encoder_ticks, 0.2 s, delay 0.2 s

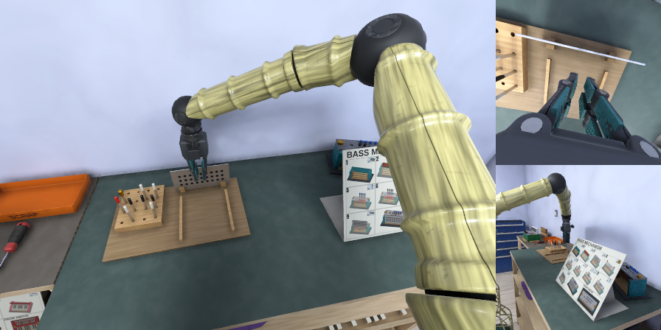R joints 114 11 57 91 -65 -65 66, 746 102 143, 0 -2 -100, 4 -100 2, 15. Torso joints 687. Base. Head -5 41. Camera 135 -8 694, 75 -7 -65, -9 -100 0
3341,2168,2699,3087,1312,1313,2794,15,687,0,0,2048,1989,2512

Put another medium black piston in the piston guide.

3325,2053,2730,3025,1326,1308,2824,15,686,0,0,2048,1988,2512
